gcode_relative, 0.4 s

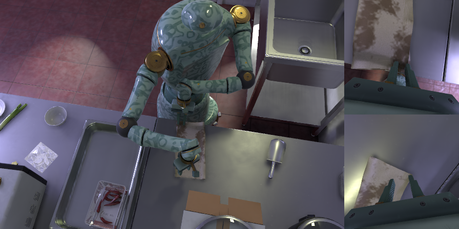R 526 -376 64, 4 -17 -98, 0 -98 17, 37. L 299 -233 17, 31 -33 -89, -71 -71 2, 19. Camera 859 -616 1409, -40 24 -89, 56 83 -3

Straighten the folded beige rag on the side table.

T1 G91 G1 X2.8 Y7.0 Z-1.6 A2.6 B2.0 C15.3 S40.1
T2 G91 G1 X3.1 Y2.6 Z-0.6 A0.1 B0.0 C0.0 S8.3
